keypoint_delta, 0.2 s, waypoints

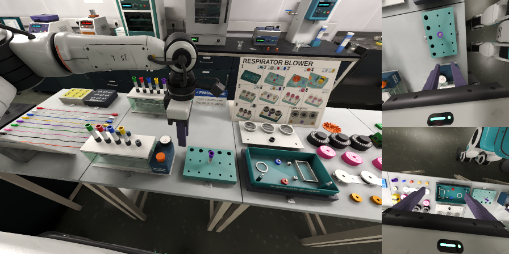R 415 149 106, 0 100 0, -99 0 16, 128. L -24 345 288, -2 100 0, -14 -1 -99, 35. Base. Head 9 46. Camera 516, 0 71 70, 100 0 0

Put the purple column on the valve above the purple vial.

R500500500500501499500500499 L558523494502500502502500502 B500500500 E500500
